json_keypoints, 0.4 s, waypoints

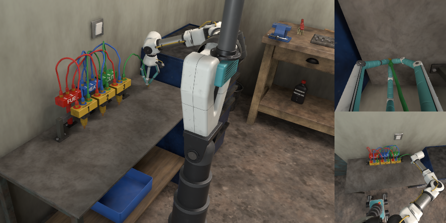R 592 -616 38, 15 -16 -98, 61 79 -3, 8, tips 0 -9 198, 9 6 199, -9 6 199. Base. Camera -289 876 929, 38 -76 -53, -87 -49 8
{"arm": {"points": [573.5, -597.3, 155.2, 583.1, -627.2, 38.6, 600.2, -605.1, 37.7], "thumb": [0.0, -9.1, 197.8], "index": [9.1, 5.9, 198.6], "middle": [-9.4, 6.0, 198.8]}, "base": [0.0, 0.0, 0.000]}

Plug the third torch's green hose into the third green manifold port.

{"arm": {"points": [579.2, -589.1, 226.2, 585.6, -621.3, 108.9, 605.4, -583.8, 107.4], "thumb": [0.0, 10.0, 189.8], "index": [-18.1, -10.0, 184.1], "middle": [18.7, -10.1, 184.4]}, "base": [0.3, 0.2, 0.000]}
